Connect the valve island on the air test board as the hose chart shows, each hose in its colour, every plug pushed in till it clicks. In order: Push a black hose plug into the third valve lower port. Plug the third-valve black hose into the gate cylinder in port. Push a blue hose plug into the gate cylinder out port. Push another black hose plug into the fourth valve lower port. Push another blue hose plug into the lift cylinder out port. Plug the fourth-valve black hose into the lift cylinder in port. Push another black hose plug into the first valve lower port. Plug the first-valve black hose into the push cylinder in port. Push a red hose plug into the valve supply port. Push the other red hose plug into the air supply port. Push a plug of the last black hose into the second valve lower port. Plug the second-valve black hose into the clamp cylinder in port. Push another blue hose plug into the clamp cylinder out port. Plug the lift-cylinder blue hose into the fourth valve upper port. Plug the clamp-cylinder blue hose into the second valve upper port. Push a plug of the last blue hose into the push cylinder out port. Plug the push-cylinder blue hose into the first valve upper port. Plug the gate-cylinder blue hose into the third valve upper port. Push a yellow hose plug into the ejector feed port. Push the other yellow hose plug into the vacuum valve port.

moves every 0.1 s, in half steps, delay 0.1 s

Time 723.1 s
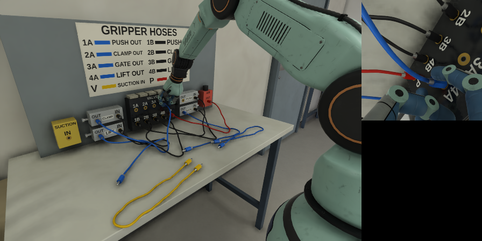C522 R484570478471589536444454569033t500528602i519511647m481511647e533473386

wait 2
R503486472499496498500
R505474439501490496500
R503466413499474490500
R494468399497456484500
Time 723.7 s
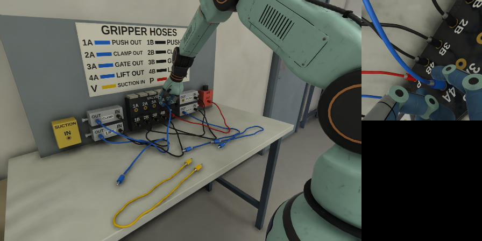C522 R485567472471589535440455566033t500528602i519511647m481511647e534467382

R482476392498442480500
R471488392498432480500
R464496390498424480500
R461500393498422482500
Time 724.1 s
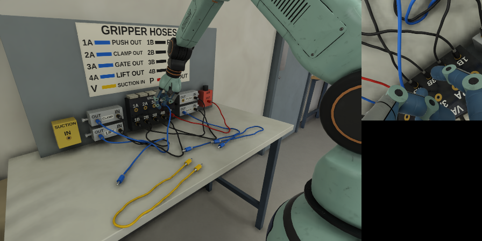C522 R481562448472593522413465536033t500528602i519511647m481511647e534455371

R459500395499418484500
R461500399499418485500
R461498399498418488500
R461500399498418492500
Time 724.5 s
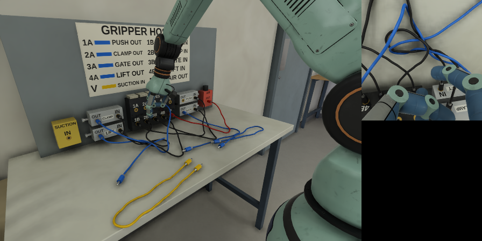C522 R472562425476597507405477479033t500528602i519511647m481511647e530452364

R461500399498416494500
R461502399498416494500
R459516400494420496500
R459534402492424496500
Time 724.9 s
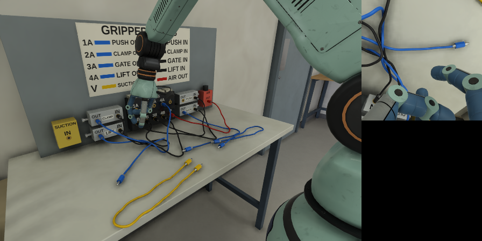C522 R463562402482598492435482426033t500528602i519511647m481511647e526450358

R466554416490432495500
R474572433489444493500
R480576452490464495500
R485564467495482497500
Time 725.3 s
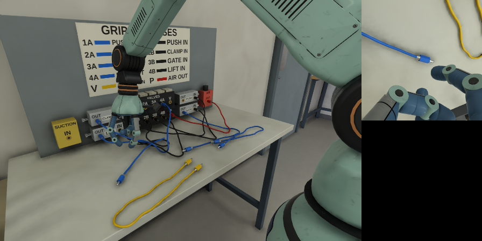C522 R456573383494598479479479405033t500528602i519511647m481511647e515458357

R493536484498492501500
hold
R502500499
hold
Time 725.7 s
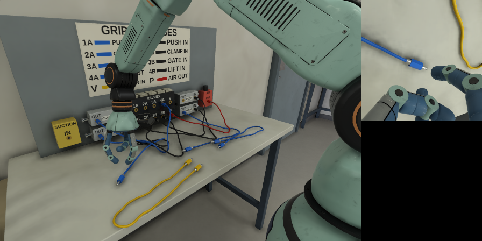C522 R454582379497597476487476404033t500528602i519511647m481511647e510464358

R498504501
R491526505502500499500
R484550507506502498500
R483562506506502500500
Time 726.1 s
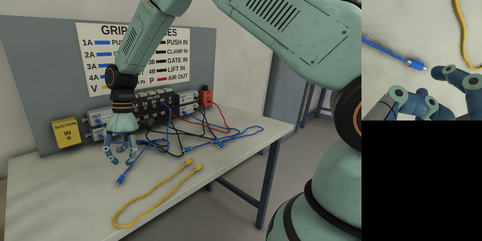C522 R453584379497597477487477404033t500528602i519511647m481511647e509465358

R485558505504500501500
R492548502
R498534501
R500518500
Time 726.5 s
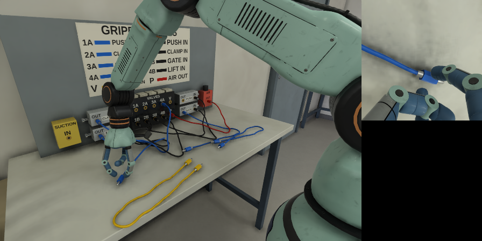C522 R450597380497598480486480403033t500528602i519511647m481511647e503474360

hold
hold
Rm499500500
Ri493496500m506496500
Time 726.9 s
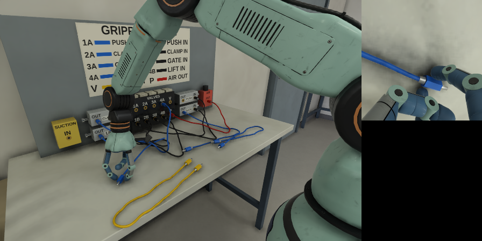C522 R450599380497598480486480403033t500528602i519511647m481512647e503475361

Ri487492493m513492493
Ri487492493m513492493
Ri487493493m513492493
Ri486496492m514495492
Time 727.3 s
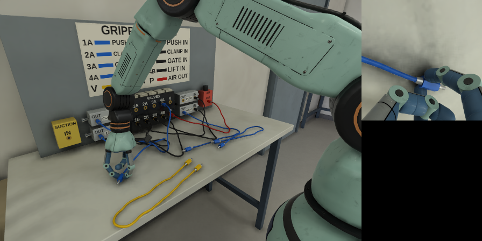C522 R450599380497598480486480403022t500528602i513505644m487505644e503475361

Ri485498492m515497492
hold
Rt500500498m514499493
Rt500500497
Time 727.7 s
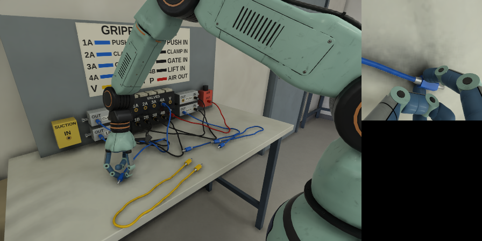C522 R450599380497598480486480403020t500528602i513503643m488503643e503475361

hold
hold
hold
R500494500t500500502
R500484500t500500503
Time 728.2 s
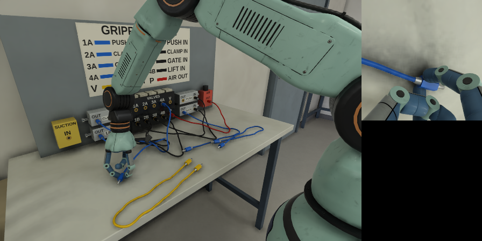C522 R450599380497598480486480403020t500528599i513503643m487504643e503475361

R500476500
R500472500
R500480500
Rt500500498
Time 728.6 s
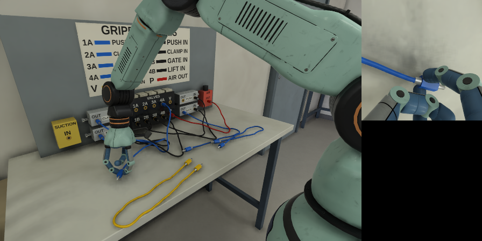C522 R450595380497598480486480403020t500528602i513503643m487504643e504472360

hold
hold
hold
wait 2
Rt500500502i484496493m517494490
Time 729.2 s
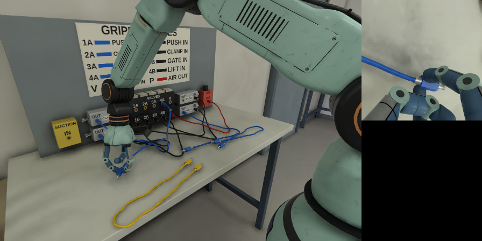C522 R450594380497598480486480403020t500528600i513503643m487504643e504472360

Rm518493489
hold
Ri483498493m517496490
Rt500500498i483499492
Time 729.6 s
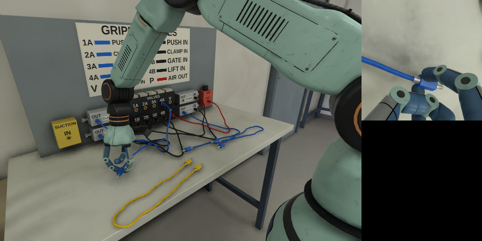C522 R450594380497598480486480403019t500528602i513501644m488501642e504472360

Rm516498491
hold
hold
hold
R491482484488514502500
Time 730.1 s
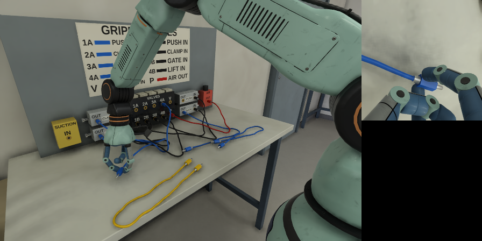C522 R450594380497598480486480403019t500528600i513501644m488501642e504472360

R481462468478530505500
R475442475475546508500
R470428491475562508500
R470428512478574509500
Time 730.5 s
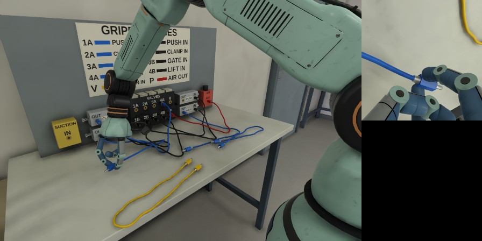C522 R445584375486594469463465414019t500528600i513501644m488501642e507468359

R473434528485580511500
R481442540489580510500
R490446547492580509500
R499454549496580508500
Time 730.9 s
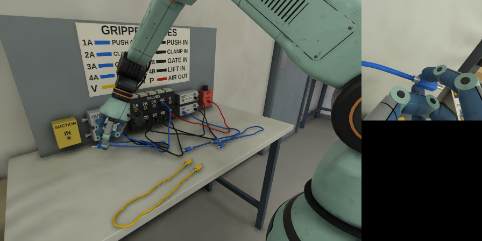C522 R440570383460588475425453454019t500528600i513501644m488501642e515459358

R508460550499580503500
R512466551500578500500
R514472550502576499500
R516480543502568499500
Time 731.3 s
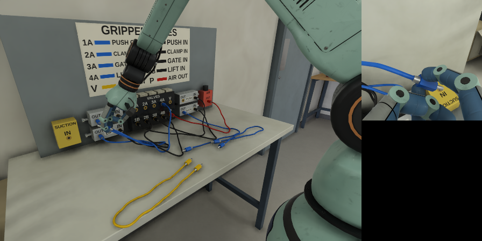C522 R441561394451587502413451505019t500528600i513501644m488501642e523450354

R514484535502556499500
R512488530502546499500
R511492526502540499500
R510496524500536500500
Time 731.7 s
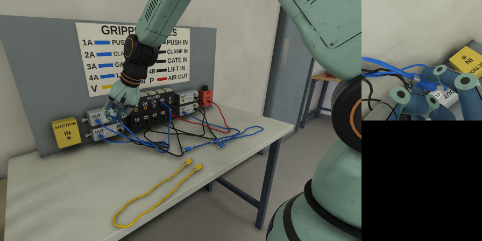C522 R445558403456587522422451539019t500528600i513501644m488501642e525447351

R510496524500534500500
R511496526502536499500
R513496534502540499500
R524500555502550499500
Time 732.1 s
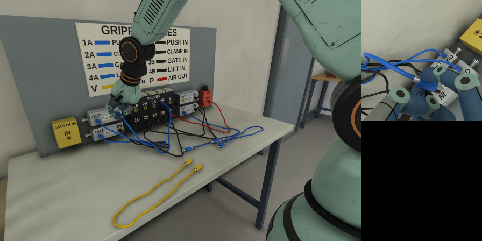C522 R447557408463587533435450558019t500528600i513501644m488501642e525446350

R534504579499562498500
R540518596499572498500
R541530605499572498500
R535540606500538500500
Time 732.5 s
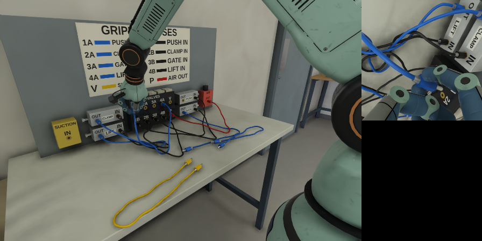C522 R455560426482587545468452582019t500528600i513501644m488501642e522451354

R527542603500498500500
R519542591500474500500
R513538578500464500500
R507530565500466500500
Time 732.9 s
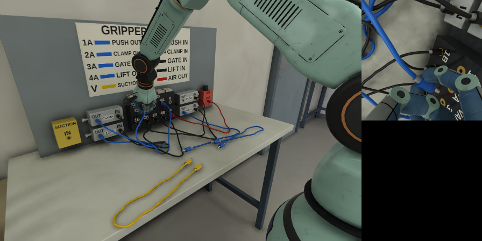C522 R461568447482588544466452581019t500528600i513503644m488499641e520461366

R504524551503474501500
R501514529503486501500
hold
hold
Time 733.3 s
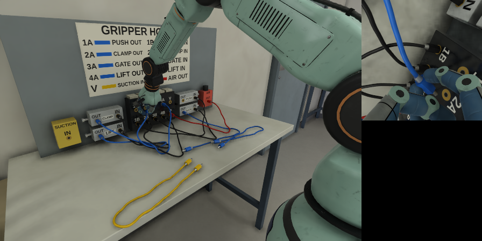C522 R461572456475587541454452575020t500528600i512504645m488499641e521468374

hold
hold
hold
R506500504497484499500
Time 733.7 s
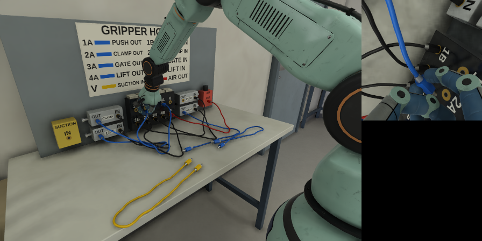C522 R461572456475587542454451575019t500528600i512505645m488498641e521468374

R511500509495470497500
R512500511495466497500
R509498510495466497500
R506498504497478499500
